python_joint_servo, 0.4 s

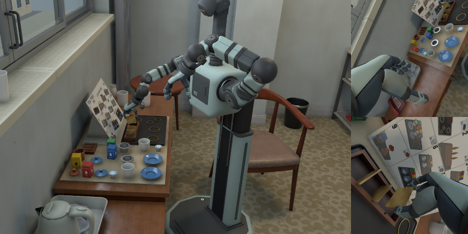R joints 113 116 44 117 44 44 -80, 266 -528 744, -23 -16 -96, 86 -49 -12, 34, tips 12 8 104, 13 71 105, 6 38 52, -9 36 47. L joints 157 53 73 126 67 -42 -51, 332 157 1142, -12 13 -98, -64 75 17, 70, tips 13 2 105, 17 -81 105, 3 -81 105, -11 -81 102. Torso joints 697. Base. Camera 1013 1326 1678, -45 -79 -42, -88 48 4
right.servo_j([1.968, 2.028, 0.762, 2.036, 0.765, 0.769, -1.396])
right.gripper.move(0.034)
right.move_thumb(0.012, 0.008, 0.104)
right.move_index(0.013, 0.071, 0.105)
right.move_middle(0.006, 0.038, 0.052)
right.move_ring(-0.009, 0.036, 0.047)
left.servo_j([2.748, 0.919, 1.282, 2.207, 1.173, -0.732, -0.896])
left.gripper.move(0.070)
left.move_thumb(0.013, 0.002, 0.105)
left.move_index(0.017, -0.081, 0.105)
left.move_middle(0.003, -0.081, 0.105)
left.move_ring(-0.011, -0.081, 0.102)
torso.move(0.697)
base.move(0.000, 0.000, 0.000)

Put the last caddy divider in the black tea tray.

right.servo_j([1.925, 2.092, 0.715, 1.955, 0.574, 0.704, -1.587])
right.gripper.move(0.019)
right.move_thumb(0.013, 0.025, 0.102)
right.move_index(0.014, 0.054, 0.103)
right.move_ring(-0.009, 0.035, 0.047)
left.servo_j([2.748, 0.918, 1.281, 2.206, 1.174, -0.731, -0.897])
left.gripper.move(0.071)
left.move_thumb(0.012, 0.003, 0.105)
left.move_middle(0.004, -0.081, 0.105)
left.move_ring(-0.010, -0.081, 0.102)
